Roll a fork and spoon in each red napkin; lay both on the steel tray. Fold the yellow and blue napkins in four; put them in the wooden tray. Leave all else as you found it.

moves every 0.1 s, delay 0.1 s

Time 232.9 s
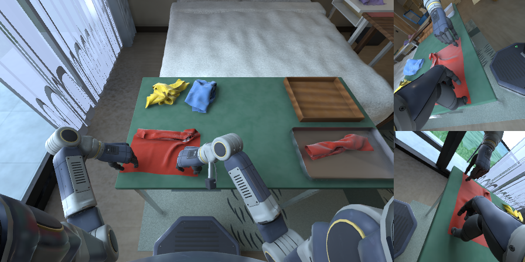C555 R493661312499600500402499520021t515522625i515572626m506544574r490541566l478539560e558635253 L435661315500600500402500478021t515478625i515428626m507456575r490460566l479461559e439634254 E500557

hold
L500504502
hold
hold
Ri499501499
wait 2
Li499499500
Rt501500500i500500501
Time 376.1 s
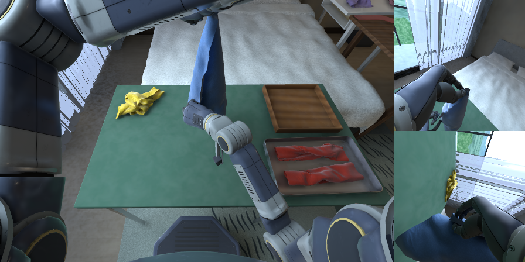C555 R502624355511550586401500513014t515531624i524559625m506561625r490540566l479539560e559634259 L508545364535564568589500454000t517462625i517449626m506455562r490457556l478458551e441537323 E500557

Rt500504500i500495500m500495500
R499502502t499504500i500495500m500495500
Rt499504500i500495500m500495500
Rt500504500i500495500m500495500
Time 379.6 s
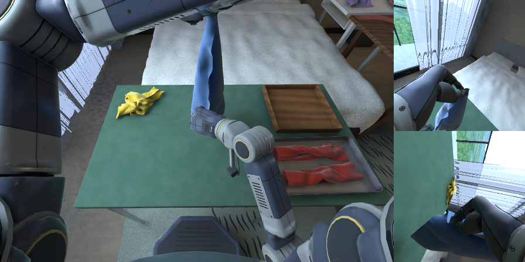C555 R508617341506557582400500508000t515538625i525548625m506552627r490543556l478542551e557635251 L508545364535564568589500454000t517462625i517449626m506455562r490457556l478458551e441537323 E500557

R500500498
hold
hold
R499502502
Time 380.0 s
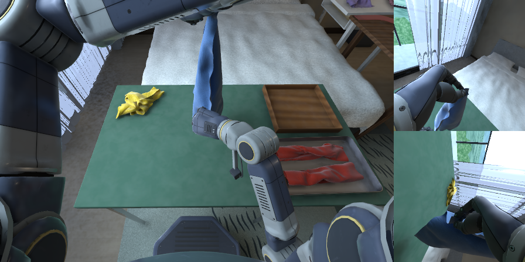C555 R508616339506557582400500508000t515538625i525548625m506552627r490543556l478542551e557634250 L508545364535564568589500454000t517462625i517449626m506455562r490457556l478458551e441537323 E500557

hold
hold
hold
hold
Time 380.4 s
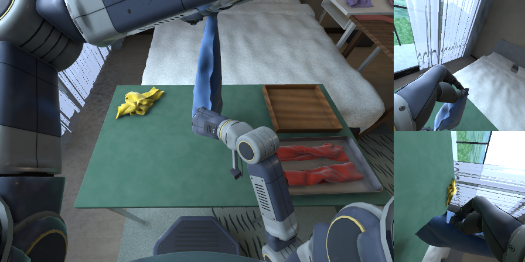C555 R508617339506557582400500508000t515538625i525548625m506552627r490543556l478542551e557634250 L508545364535564568589500454000t517462625i517449626m506455562r490457556l478458551e441537323 E500557

hold
hold
hold
hold
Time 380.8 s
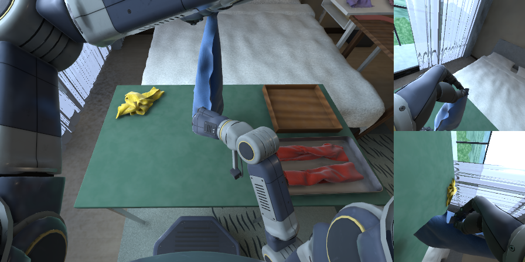C555 R508617339506557582400500508000t515538625i525548625m506552627r490543556l478542551e557634250 L508545364535564568589500454000t517462625i517449626m506455562r490457556l478458551e441537323 E500557

hold
hold
hold
hold
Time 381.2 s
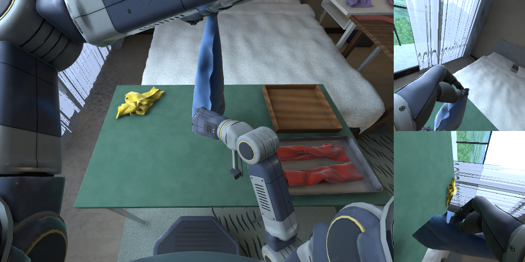C555 R508617339506557582400500508000t515538625i525548625m506552627r490543556l478542551e557634250 L508545364535564568589500454000t517462625i517449626m506455562r490457556l478458551e441537323 E500557

hold
hold
hold
hold
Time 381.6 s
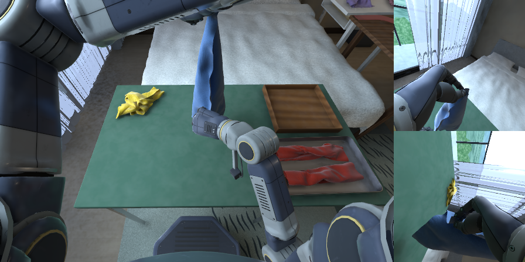C555 R508617339506557582400500508000t515538625i525548625m506552627r490543556l478542551e557634250 L508545364535564568589500454000t517462625i517449626m506455562r490457556l478458551e441537323 E500557

hold
hold
hold
hold
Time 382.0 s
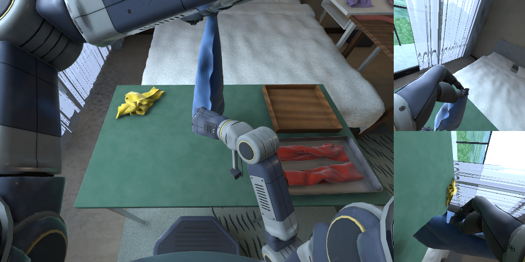C555 R508617339506557582400500508000t515538625i525548625m506552627r490543556l478542551e557634250 L508545364535564568589500454000t517462625i517449626m506455562r490457556l478458551e441537323 E500557

hold
hold
hold
hold
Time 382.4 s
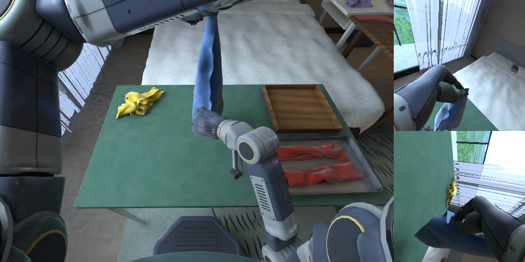C555 R508617339506557582400500508000t515538625i525548625m506552627r490543556l478542551e557634250 L508545364535564568589500454000t517462625i517449626m506455562r490457556l478458551e441537323 E500557

hold
hold
hold
R501500500498499501500 L502503503
R503497499496498503500 L503504505499501501500
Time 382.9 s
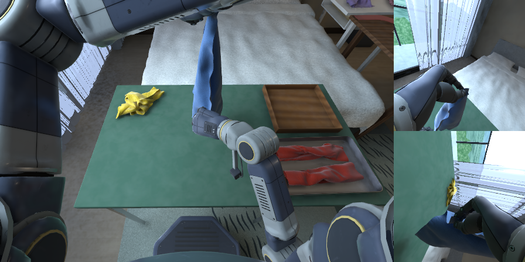C555 R509616339506558581400500507000t515538625i525548625m506552627r490543556l478542551e557635251 L508545365535564568589500454000t517462625i517449626m506455562r490457556l478458551e441538323 E500557

R505494497493498505500 L503505508
R507492496491497506500 L503506510498501501500
R509490495490497507500 L504507511498501501500
R510489494489497508500 L505508512498502501500
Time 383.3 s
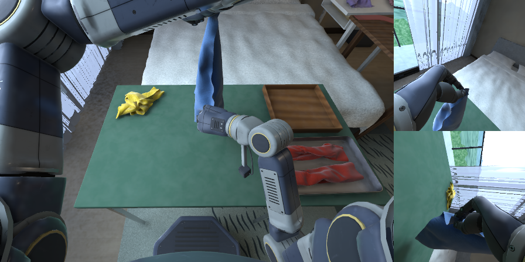C555 R512613336497568574400492504000t515538625i525548625m506553627r490543556l478542551e559634257 L509547368535566566588500453000t517462625i517449626m506455562r490457556l478458551e442539323 E500557

R511489493488496509500 L505508512498502501500e503493498
R511489493488496509500 L505508512
R511489493488496509500 L505508512498501501500
R511488493487496509500e512496512 L505508512497502501500
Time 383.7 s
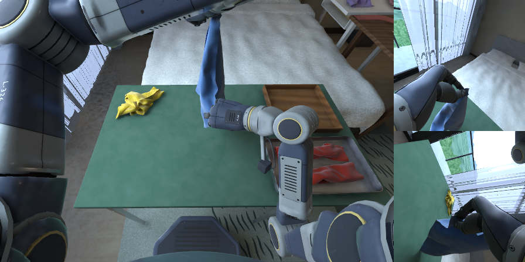C555 R516607332483578560402478501000t515538625i525548625m506552627r490543556l478542551e563633265 L511550372536568564587501451000t517462625i517449626m506455562r490457556l478458551e443540324 E500557

R511488494487497508500e514496512 L505508512498502501500
R511488494488497508500 L505509513498502501500
R510485494489496509500 L504510513
R510482494489495509500 L504510512498502500500
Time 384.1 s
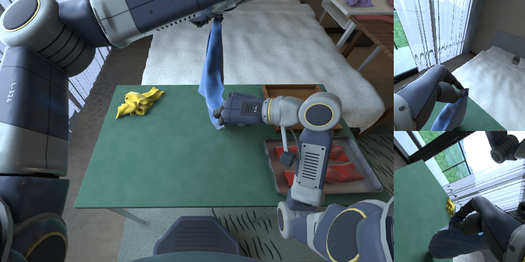C555 R521601328470585544406466501000t515538625i525548625m506552627r490543556l478542551e569630273 L512554377536571561586501449000t517462625i517449626m506455562r490457556l478458551e444541324 E500557

R510479495490494508500 L503511512498502501500
R509477496491494508500 L503512512498501501500
R509476496491494508500 L502513512498501501500
R509476496491494508500e518489514 L502513512498501501500
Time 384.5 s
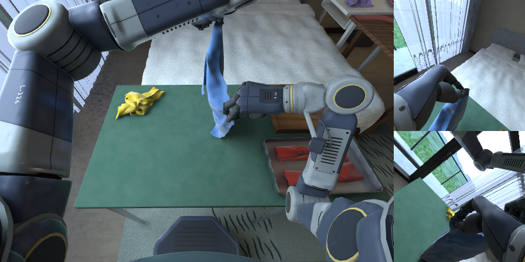C555 R525591324457585529411455498000t514538625i525548625m506552627r490543556l478542551e575626281 L513559381536573558585500447000t517462625i517449626m506455562r490457556l478458551e445544325 E500557

R509475496491494508500e522487510 L502513513498501501500e500496499
R509475496491494508500e520487509 L503513512498501501500e500495499
R509475496491494509500e519488507 L503513512498501501500
R508476496491494509500e520489504 L502513512498502501500
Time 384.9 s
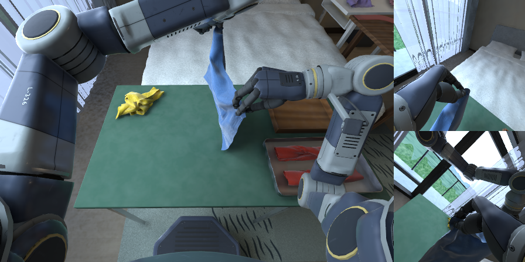C555 R528579321445582513417444497000t514538625i525548625m506552627r490543556l478542551e583620287 L514564385536575555584500445000t517462625i517449626m506455562r490457556l478458551e447546325 E500557

R507478497492495507500e516490503 L502511511
R506482497493496506500 L502510510499501500500
R505486498495497505500 L501508508
R503490500497497504500 L501506507499500500500
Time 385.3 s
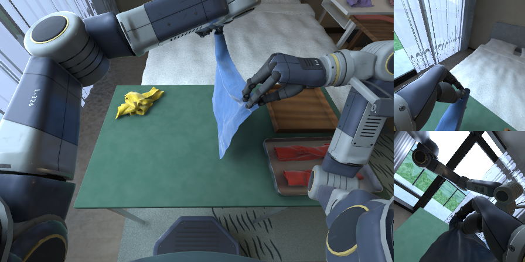C556 R531571318437578501422437498000t514538625i525548625m506552627r490543556l478542551e587616290 L515568388536576554583500444000t517462625i517449626m506455562r490457556l478458551e447548326 E500557

R501495501498498502500 L501504505499500500500
R500499502
L500501502
hold
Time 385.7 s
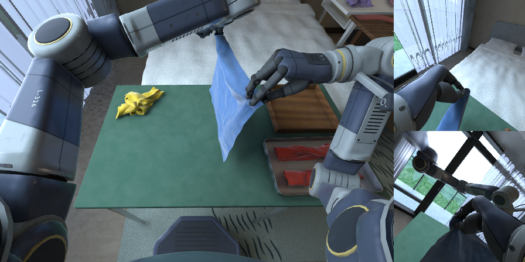C556 R532569317436577498423436498000t514538625i525548625m506552627r490543556l478542551e587615291 L515569389536577553583500444000t517462625i517449626m506455562r490457556l478458551e448548326 E500557

hold
hold
R499500503
L499501502
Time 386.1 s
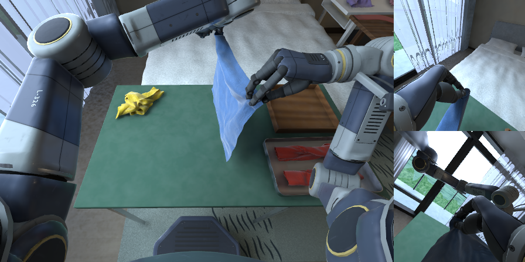C555 R532569318436577498423436498000t514538625i525548625m506552627r490543556l478542551e587615291 L515569389536577553583500444000t517462625i517449626m506455562r490457556l478458551e448548326 E500557

R500500503
R500500503
hold
hold
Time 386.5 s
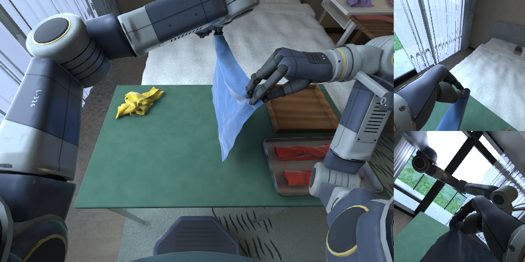C555 R532569318436577498423436498000t514538625i525548625m506552627r490543556l478542551e587615291 L514569389536577553583500444000t517462625i517449626m506455562r490457556l478458551e447548326 E500557

hold
hold
hold
hold
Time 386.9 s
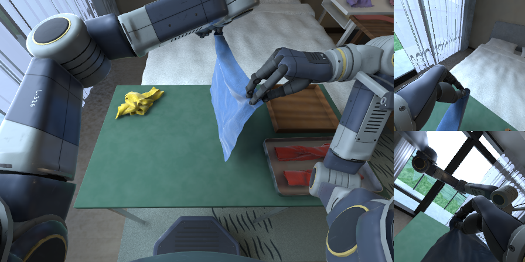C555 R532569318436577498423436498000t514538625i525548625m506552627r490543556l478542551e587615291 L515569389536577553583500444000t517462625i517449626m506455562r490457556l478458551e447548326 E500557

hold
hold
hold
hold
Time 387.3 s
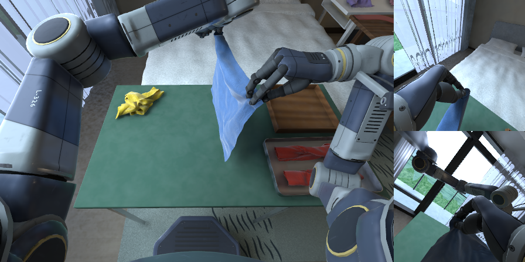C555 R532569318436577498423436498000t514538625i525548625m506552627r490543556l478542551e587615291 L515569389536577553583500444000t517462625i517449626m506455562r490457556l478458551e447548326 E500557

hold
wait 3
R500502503 L501505504
R501504503 L503509505499500500500
R503507503500501499500 L505514505
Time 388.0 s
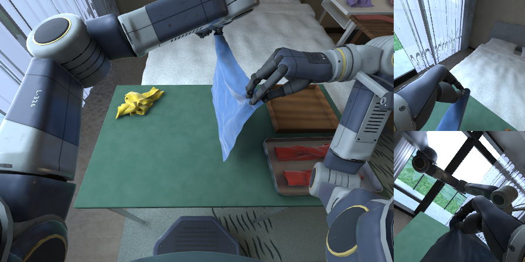C555 R532569318436577498423436498000t514538625i525548625m506552627r490543556l478542551e587615291 L515570389536577553583500444000t517462625i517449626m506455562r490457556l478458551e448549326 E500557

R505509503500501498500 L506517506499500501500
R506510504500500497500e507502491 L506521507
R505511504500500497500e509501489 L506523507498500500500
R503512503500500497500e508503488 L504523506498500500500
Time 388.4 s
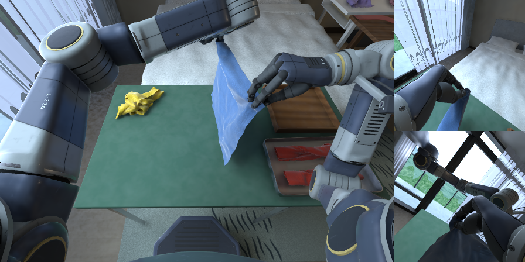C555 R534573319438579499421438499000t514538625i525548625m506552627r490543556l478542551e589616288 L517577391535578552583500444000t517462625i517449626m506455562r490457556l478458551e451553326 E500557

R499513502500500497500e506504487 L500523505
R493514501500500497500e506504486 L495521503499500501500
R488514500500500497500e505505485 L489519501
R484515499500500498500e500507486 L485517500498500500500
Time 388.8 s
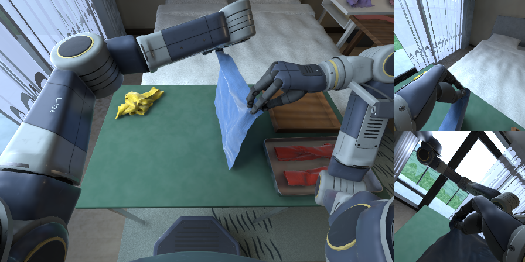C556 R533579318442582499418442499000t514538625i525548625m506552627r490543556l478542551e590617285 L516586392534579551583500444000t517462625i517449626m506455562r490457556l478458551e449557326 E500557

R481516498500500498500 L482517499
R480516498500500498500 L481517499498500501500e477500499
R480515498500500497500 L481517499e477497498
R480515498 L482517498
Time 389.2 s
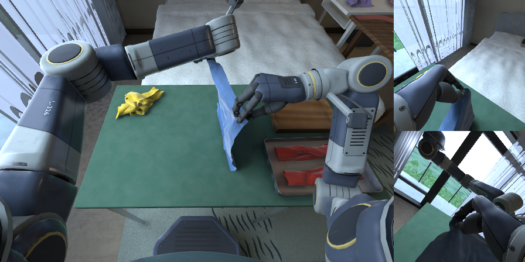C555 R526586317445584499416445499000t514538625i525548625m506552627r490543556l478542551e587620282 L508593390533580549583500444000t517462625i517449626m506455562r490457556l478458551e441560326 E500557

R480515498500501498500 L481517498499500501500
R480515498500500498500 L481516499498500501500
R480515498500500498500 L481516498
R480516498500500498500 L481516498
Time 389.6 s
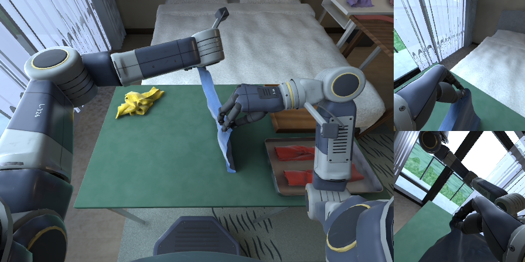C555 R517592315448586499414448499000t514538625i525548625m506552627r490543556l478542551e583623280 L500600388533582548583500444000t517462625i517449626m506455562r490457556l478458551e433563325 E500557

R480515498500500498500 L481515498499500501500e476499494
R480515498 L481516498498500501500e478497494
R480516497500500498500 L481516498
R480515498500500498500 L481516499498500501500
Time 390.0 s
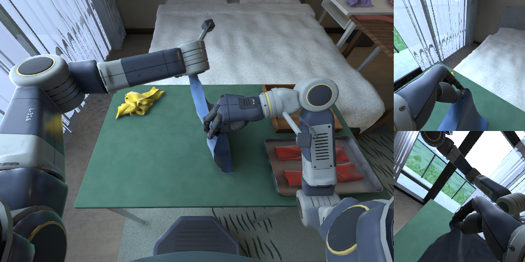C555 R509598313450587499413450499000t514538625i525548625m506552627r490543556l478542551e578626277 L491606386532583547583500444000t517462625i517449626m506455562r490457556l478458551e425565322 E500557

R480515498500500498500 L481516499
R479516498500500498500 L482516498
R480516498500500498500 L482516498499500500500e479499491
R480515497500500498500 L481516498e478497490
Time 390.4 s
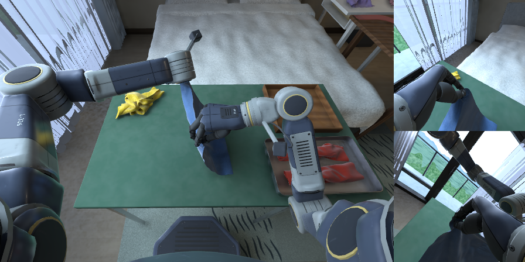C555 R500605311454589499411454499000t514538625i525548625m506552627r490543556l478542551e574628275 L483612384531583546583500444000t517462625i517449626m506455562r490457556l478458551e418568319 E500557

R480515497 L481516498498500501500
R480516497500500498500 L481516498
R480516498 L481516499499500501500
R480516498500500498500 L481516499499500501500
